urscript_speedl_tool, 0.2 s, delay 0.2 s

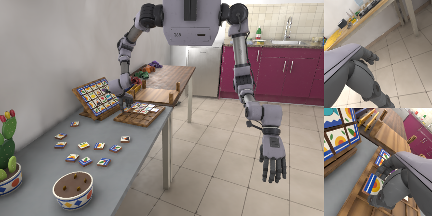R -257 619 1364, 0 100 0, 40 0 92, 43, tips 15 17 124, 23 76 125, 5 76 125, -12 43 56, -28 40 51. L 395 593 705, 0 100 0, 20 0 98, 96, tips 15 12 123, 26 -105 124, 5 -106 125, -16 -106 122, -40 -102 103. Base. Camera 676, -1 41 91, 100 2 0

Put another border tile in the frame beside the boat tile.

speedl(in_tool([-0.001, -0.001, 0.022, 0.00, 0.00, 0.00]), a=5) # right
rq_move(135) # right
set_thumb([0.000, 0.000, 0.000]) # right
set_index([0.000, 0.000, 0.000]) # right
set_middle([0.000, 0.000, 0.000]) # right
set_ring([0.000, 0.000, 0.000]) # right
set_little([0.000, 0.000, 0.000]) # right
speedl(in_tool([0.000, 0.000, 0.000, 0.00, 0.00, 0.00]), a=5) # left
rq_move(0) # left
set_thumb([0.000, 0.000, 0.000]) # left
set_index([0.000, 0.000, 0.000]) # left
set_middle([0.000, 0.000, 0.000]) # left
set_ring([0.000, 0.000, 0.000]) # left
set_little([0.000, 0.000, 0.000]) # left
set_base([0.000, 0.000, 0.00])
